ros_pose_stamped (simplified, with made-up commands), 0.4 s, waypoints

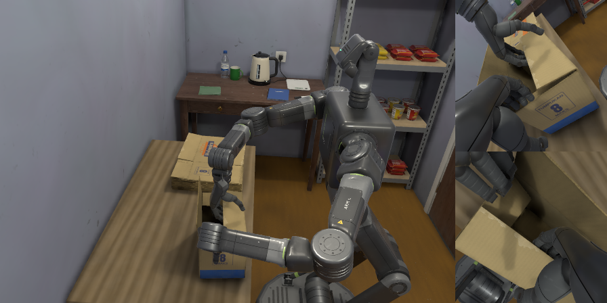R 382 150 191, -64 -8 -76, 76 10 -65, 60, tips 15 10 124, 21 84 126, 4 84 125, -13 85 121, -28 87 109. L 426 313 173, 2 -14 -99, -13 98 -14, 61, tips 15 -9 124, 21 -85 125, 4 -86 126, -12 -85 122, -27 -86 109. Base. Camera 344 1174 1042, 5 -86 -51, -100 -8 3
right_pose: {position: {x: 0.3818, y: 0.1503, z: 0.1908}, orientation: {x: -0.621, y: -0.704, z: 0.258, w: 0.227}}
right_gripper: {position: 0.0596}
right_thumb: {thumb_x: 0.0150, thumb_y: 0.0097, thumb_z: 0.1243}
right_index: {index_x: 0.0208, index_y: 0.0841, index_z: 0.1256}
right_middle: {middle_x: 0.0042, middle_y: 0.0844, middle_z: 0.1254}
right_ring: {ring_x: -0.0126, ring_y: 0.0846, ring_z: 0.1214}
right_little: {little_x: -0.0279, little_y: 0.0873, little_z: 0.1088}
left_pose: {position: {x: 0.4256, y: 0.3132, z: 0.1728}, orientation: {x: -0.065, y: 0.995, z: -0.071, w: 0.006}}
left_gripper: {position: 0.0610}
left_thumb: {thumb_x: 0.0148, thumb_y: -0.0092, thumb_z: 0.1241}
left_index: {index_x: 0.0212, index_y: -0.0847, index_z: 0.1249}
left_middle: {middle_x: 0.0041, middle_y: -0.0856, middle_z: 0.1257}
left_ring: {ring_x: -0.0125, ring_y: -0.0851, ring_z: 0.1216}
left_little: {little_x: -0.0275, little_y: -0.0865, little_z: 0.1091}
base: {forward: 0.0000, left: 0.0000, turn_left: 0.000}

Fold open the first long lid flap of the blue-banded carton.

right_pose: {position: {x: 0.3550, y: 0.1470, z: 0.2234}, orientation: {x: -0.647, y: -0.733, z: 0.158, w: 0.138}}
right_gripper: {position: 0.0600}
right_thumb: {thumb_x: 0.0152, thumb_y: 0.0093, thumb_z: 0.1243}
right_index: {index_x: 0.0207, index_y: 0.0845, index_z: 0.1256}
right_middle: {middle_x: 0.0041, middle_y: 0.0836, middle_z: 0.1254}
right_ring: {ring_x: -0.0126, ring_y: 0.0844, ring_z: 0.1214}
right_little: {little_x: -0.0269, little_y: 0.0863, little_z: 0.1098}
left_pose: {position: {x: 0.4251, y: 0.3129, z: 0.1725}, orientation: {x: -0.065, y: 0.995, z: -0.069, w: 0.005}}
left_gripper: {position: 0.0609}
left_thumb: {thumb_x: 0.0145, thumb_y: -0.0094, thumb_z: 0.1241}
left_index: {index_x: 0.0212, index_y: -0.0842, index_z: 0.1254}
left_middle: {middle_x: 0.0041, middle_y: -0.0847, middle_z: 0.1255}
left_ring: {ring_x: -0.0125, ring_y: -0.0847, ring_z: 0.1216}
base: {forward: 0.0000, left: 0.0001, turn_left: 0.000}
